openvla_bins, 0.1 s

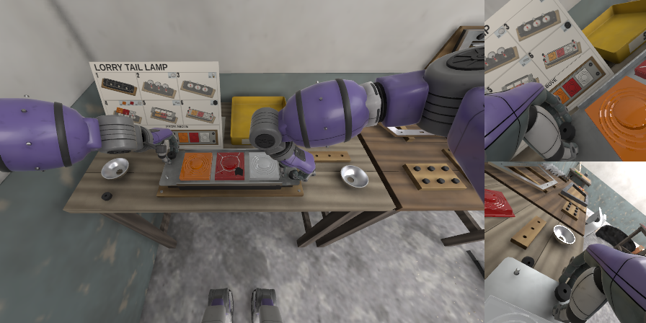R 155 40 531, 0 58 81, 100 8 -5, 33, tips 15 23 124, 24 70 125, 7 71 125, -10 40 66. L -237 -22 577, -1 59 81, -10 80 -59, 32, tips 15 -23 124, 24 -70 125, 6 -71 125, -10 -40 66. Base. Head 0 54. Camera 512, 0 -58 -81

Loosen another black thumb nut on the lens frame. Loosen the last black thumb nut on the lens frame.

128 128 128 128 137 141 87 128 128 128 128 128 128 128 128 128 128 128 128 128 128 128 129 136 140 86 128 128 128 128 128 128 128 128 128 128 128 128 128 128 128 128 128
